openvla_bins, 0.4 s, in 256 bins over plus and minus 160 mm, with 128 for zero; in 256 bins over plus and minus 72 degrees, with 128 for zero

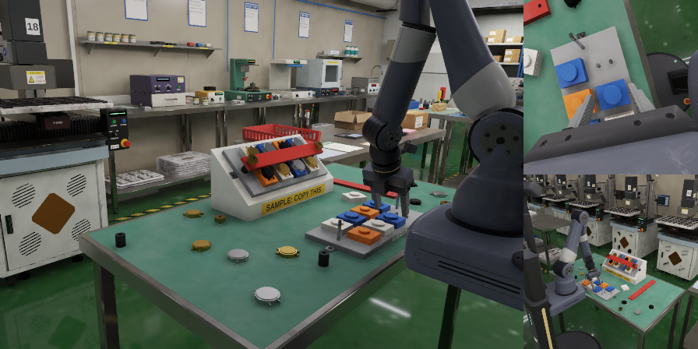R 330 84 1031, 27 80 54, 72 20 -66, 64. Base. Camera 404, 3 -96 -27

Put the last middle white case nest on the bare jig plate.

120 84 172 118 141 144 154 128 128 128
